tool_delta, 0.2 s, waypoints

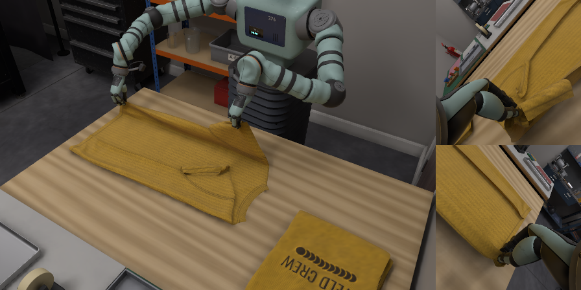R -371 857 1275, 11 97 20, -50 23 -84, 0, tips 13 30 106, 17 42 105, 6 43 106. L 69 768 1015, 11 98 19, 50 -22 84, 0, tips 13 -31 105, 18 -42 105, 6 -41 105. Base. Camera 923, 0 65 76, 100 -1 0

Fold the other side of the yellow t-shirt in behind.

R500500499500500500500t504535482i498479489m498488493 L500500498500500500500t504466482i498520489m499509494 B500500500
